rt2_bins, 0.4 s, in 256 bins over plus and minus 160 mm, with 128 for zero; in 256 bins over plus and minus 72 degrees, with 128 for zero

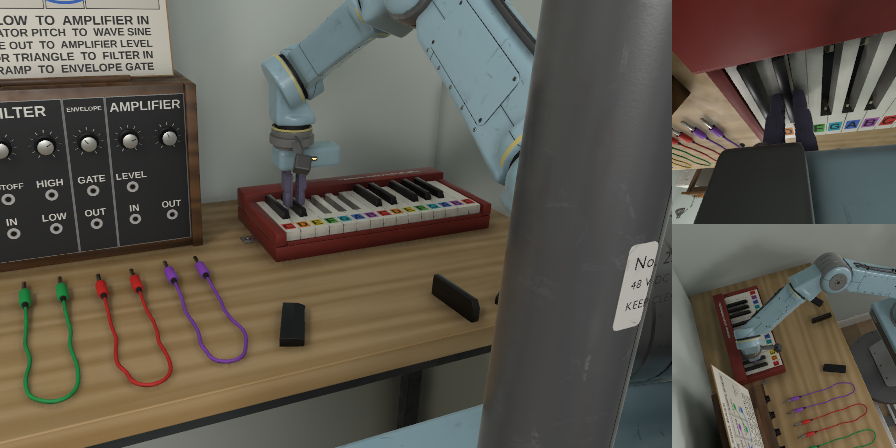R 704 -5 60, 0 0 -100, 1 -100 0, 9. Camera -220 361 415, 84 -41 -37, -42 -91 4

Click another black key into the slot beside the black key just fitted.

0 128 128 134 128 128 128 175
